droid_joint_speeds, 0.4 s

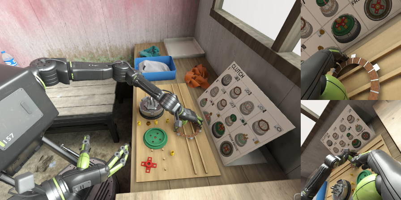R joints 34 23 -24 123 65 -62 87, 430 27 1077, -19 97 -11, 96 16 -24, 96, tips 15 -12 123, 21 106 124, 4 106 125, -13 107 122, -28 104 102. L joints 72 42 -81 66 45 -60 63, 655 347 822, 1 0 -100, -90 -44 -1, 96, tips 16 21 118, 21 -111 121, 3 -112 122, -13 -108 121, -28 -104 102. Torso joints 382. Base. Camera 648 -151 1477, -26 68 -69, 95 32 -4

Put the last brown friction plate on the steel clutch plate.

[0.00, 0.00, 0.00, -0.01, 0.00, 0.00, 0.00, 0.00, 0.000, 0.000, 0.000, 0.000, 0.000, 0.000, 0.000, 0.000, 0.000, 0.000, 0.000, 0.000, 0.000, 0.000, 0.000, -0.02, -0.01, 0.00, -0.02, -0.01, 0.03, 0.01, 0.00, -0.003, 0.002, -0.001, 0.000, 0.000, 0.003, 0.000, 0.000, 0.000, 0.000, -0.003, -0.001, 0.000, 0.000, 0.000, 0.000, 0.000, 0.000, 0.000]
